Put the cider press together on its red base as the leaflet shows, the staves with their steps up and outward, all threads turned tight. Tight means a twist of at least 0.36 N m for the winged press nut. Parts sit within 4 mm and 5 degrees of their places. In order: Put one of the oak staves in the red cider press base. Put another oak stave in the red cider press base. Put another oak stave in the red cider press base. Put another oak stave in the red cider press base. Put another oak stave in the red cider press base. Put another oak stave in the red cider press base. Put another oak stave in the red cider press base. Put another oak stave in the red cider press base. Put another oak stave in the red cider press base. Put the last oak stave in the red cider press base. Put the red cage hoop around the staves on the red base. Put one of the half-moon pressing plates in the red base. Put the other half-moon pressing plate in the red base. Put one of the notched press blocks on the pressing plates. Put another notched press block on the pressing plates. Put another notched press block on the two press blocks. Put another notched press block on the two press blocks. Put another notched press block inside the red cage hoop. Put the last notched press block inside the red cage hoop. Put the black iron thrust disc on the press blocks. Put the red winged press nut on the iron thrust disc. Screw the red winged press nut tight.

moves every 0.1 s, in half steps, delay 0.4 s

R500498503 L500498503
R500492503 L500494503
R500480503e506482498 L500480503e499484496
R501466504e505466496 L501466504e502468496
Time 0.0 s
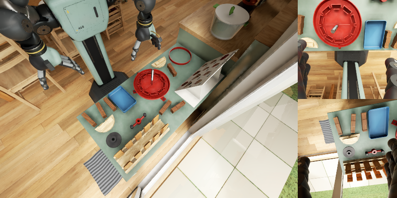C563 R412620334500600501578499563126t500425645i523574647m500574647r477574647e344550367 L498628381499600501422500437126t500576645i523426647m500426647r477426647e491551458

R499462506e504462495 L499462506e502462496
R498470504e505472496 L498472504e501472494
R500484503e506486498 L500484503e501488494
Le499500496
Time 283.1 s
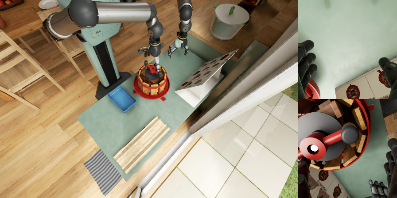C563 R510671403499600501459499591126t500426645i523574647m500574647r477574647e442577375 L559696446500600500600500507109t500564645i523438646m500438647r477438647e546597514

R487498487t500493497
R486500485
R486500485t500492496
R483498485t500492496
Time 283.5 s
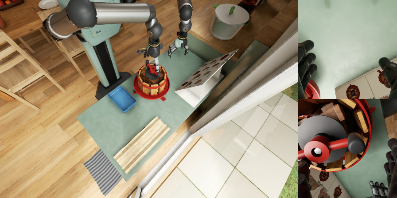C563 R509671401500600501459499591126t500427646i523574647m500574647r477574647e441577374 L559696446500600500600500507109t500564645i523438646m500438647r477438647e546597514

R483498485t500491496
R480500484t500490496
R479500485t500490495
R477500484498508501500
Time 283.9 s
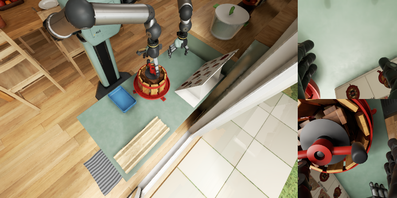C563 R508671400500600501458499591126t500427646i523574647m500574647r477574647e439577372 L559696446500600500600501507109t500564645i523438646m500438647r477438647e546597514

R496498498500500500500t500491495
R497498499
hold
hold
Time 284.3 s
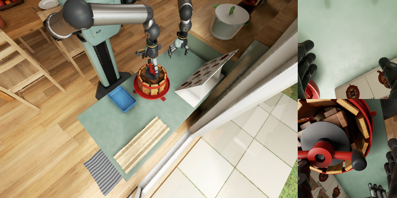C563 R506671400500600502456498590126t500425646i523574647m500574647r477574647e438576370 L559696446499600500600501507109t500564645i523438646m500438647r477438647e546597514

Rt500498499
Rt500499500
R497498499t500501501
R505490504500508500500t500503501
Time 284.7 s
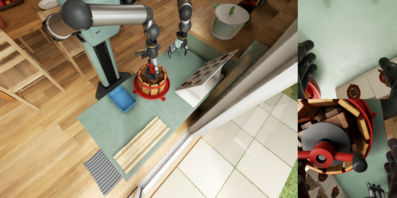C563 R506671399500600502454498589126t500419642i523574647m500574647r477574647e438576371 L559696445500600500600500507109t500564645i523438646m500438647r477438647e546597513

R513480508498512501500t500503501
R504448507498510501500t500504501
R488418496498506501500
R453434471500510500500t500502501
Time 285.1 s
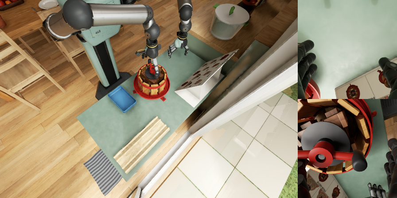C563 R507671399500600502456498590126t500419643i523574647m500574647r477574647e438576371 L559696446500600500600500507109t500564645i523438646m500438647r477438647e546597514

R417468446500518500500e430478443
R402494433500520500500e419490431
R402502433500520500500e413492440
R401508436500522500500e408488450
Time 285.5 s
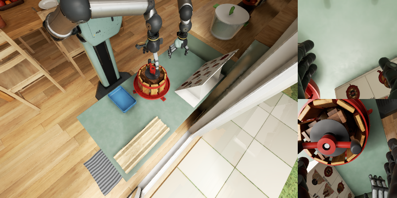C563 R506658399500600501462499593126t500423644i523574647m500574647r477574647e437572375 L559696446499600500600501507109t500564645i523438646m500438647r477438647e546597514

R402510437498522501500e408494455
R401512436498520501500e410508453
R400516434500520500500e406518454
R402518433500522500500e405522459
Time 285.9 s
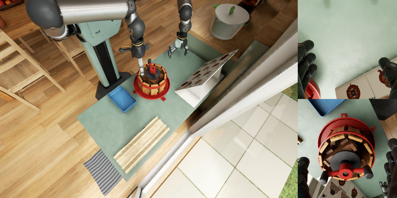C563 R486657385500600501477499597126t500424645i523574647m500574647r477574647e418568361 L559696445500600500600500507109t500564645i523438646m500438647r477438647e546597514

R403518434498522501500e407524467
R405516438498520501500e409528473
R409516440500518500500e408530479
R430514455501514502500
